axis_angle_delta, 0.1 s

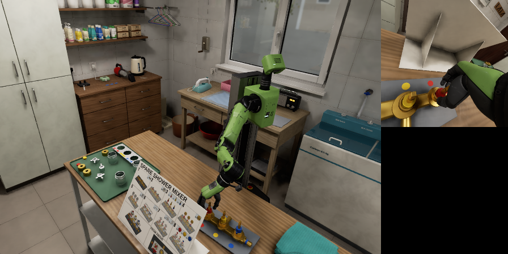R 464 -667 907, 2 1 -100, -33 -94 -1, 32, tips 15 22 125, 24 69 125, 6 70 126, -10 42 57. Base. Camera 1138 -1180 1775, -76 45 -47, 49 87 3

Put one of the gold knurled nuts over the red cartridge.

position: 0.0 0.1 2.3; rotation: 0.01 0.03 1.00 1.5; gripper: 4.6; thumb: 0.0 -0.8 0.0; index: 0.0 1.1 0.0; middle: 0.0 0.9 0.0; ring: 0.0 -0.1 0.7
base: 0.0 0.0 0.0
